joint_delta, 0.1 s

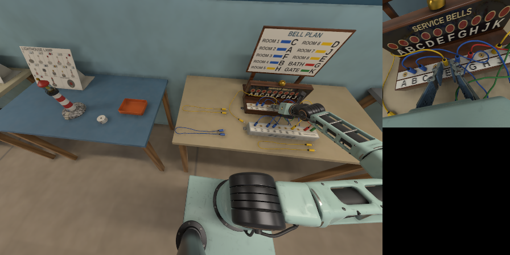R joints 88 84 72 100 75 -25 24, 618 -328 68, 74 0 -67, 0 -100 0, 22. Torso joints 404. Base. Camera -10 144 687, 54 7 -84, 13 -99 0

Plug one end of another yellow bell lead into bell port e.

R532470509538528497490500 B500500500
